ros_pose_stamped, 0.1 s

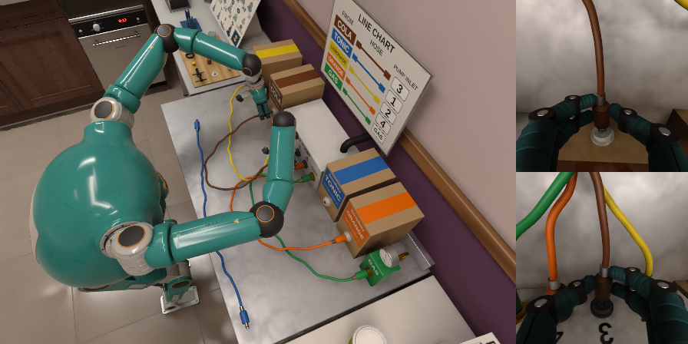R 611 1 57, 19 14 -97, -12 98 12, 13, tips 0 -15 144, 12 15 145, -12 17 146. L 608 227 59, 18 -7 -98, 9 99 -5, 14, tips 0 16 144, 12 -14 146, -12 -16 146. Base. Camera 263 -603 995, 20 51 -83, 93 -36 0
right_pose: {position: {x: 0.6108, y: 0.0011, z: 0.0566}, orientation: {x: -0.055, y: 0.991, z: 0.067, w: 0.099}}
right_gripper: {position: 0.0133}
right_thumb: {thumb_x: 0.0000, thumb_y: -0.0145, thumb_z: 0.1443}
right_index: {index_x: 0.0115, index_y: 0.0152, index_z: 0.1452}
right_middle: {middle_x: -0.0115, middle_y: 0.0167, middle_z: 0.1460}
left_pose: {position: {x: 0.6078, y: 0.2268, z: 0.0587}, orientation: {x: 0.041, y: 0.995, z: -0.029, w: 0.090}}
left_gripper: {position: 0.0136}
left_thumb: {thumb_x: 0.0000, thumb_y: 0.0156, thumb_z: 0.1442}
left_index: {index_x: 0.0115, index_y: -0.0141, index_z: 0.1456}
left_middle: {middle_x: -0.0115, middle_y: -0.0161, middle_z: 0.1464}
base: {forward: 0.0000, left: 0.0000, turn_left: 0.000}

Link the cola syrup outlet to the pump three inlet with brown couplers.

right_pose: {position: {x: 0.6221, y: 0.0016, z: 0.0572}, orientation: {x: -0.055, y: 0.991, z: 0.067, w: 0.100}}
right_gripper: {position: 0.0000}
right_thumb: {thumb_x: 0.0000, thumb_y: 0.0048, thumb_z: 0.1351}
right_index: {index_x: 0.0115, index_y: 0.0020, index_z: 0.1401}
right_middle: {middle_x: -0.0115, middle_y: -0.0054, middle_z: 0.1360}
left_pose: {position: {x: 0.6198, y: 0.2258, z: 0.0582}, orientation: {x: 0.041, y: 0.995, z: -0.029, w: 0.090}}
left_gripper: {position: 0.0000}
left_thumb: {thumb_x: 0.0000, thumb_y: -0.0047, thumb_z: 0.1349}
left_index: {index_x: 0.0115, index_y: 0.0038, index_z: 0.1376}
left_middle: {middle_x: -0.0115, middle_y: 0.0047, middle_z: 0.1374}
base: {forward: -0.0001, left: 0.0001, turn_left: 0.000}
